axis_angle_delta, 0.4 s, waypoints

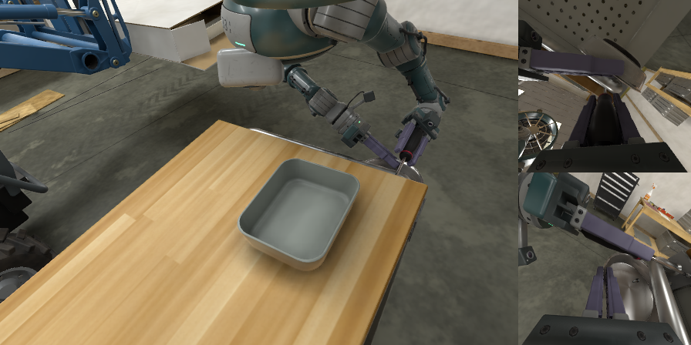R -100 270 843, -28 82 -50, 80 49 35, 5. L -86 304 898, 92 40 1, -30 70 -65, 32. Camera 419 609 1395, -30 -66 -69, -84 53 -14

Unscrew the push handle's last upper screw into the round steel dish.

right position: 0.0 0.0 0.1; rotation: 0.76 -0.65 -0.03 0.3; gripper: 0.0
left position: -0.1 0.2 -0.2; rotation: 0.91 0.41 0.00 55.1; gripper: 0.0
